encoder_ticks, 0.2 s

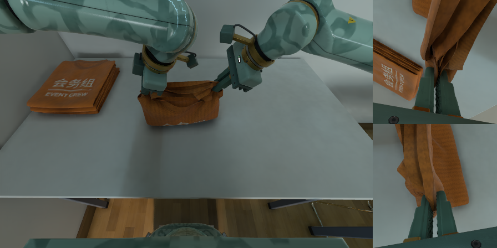R joints 101 45 -81 114 -114 78 131, 520 -91 201, 26 47 -84, 95 5 32, 7. L joints 123 16 -104 104 134 -129 46, 506 117 202, 26 45 -85, -95 -5 -32, 5. Torso joints 237. Base. Head 0 54. Camera 183 0 481, 58 0 -81, 0 -100 0
3203,2565,1128,3350,751,2933,3533,7,3443,2232,859,3226,3576,586,2575,5,237,0,0,2048,2047,2668

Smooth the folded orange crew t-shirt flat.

3172,2589,1122,3400,737,2922,3565,5,3428,2230,845,3267,3576,610,2601,0,237,0,0,2048,2048,2667
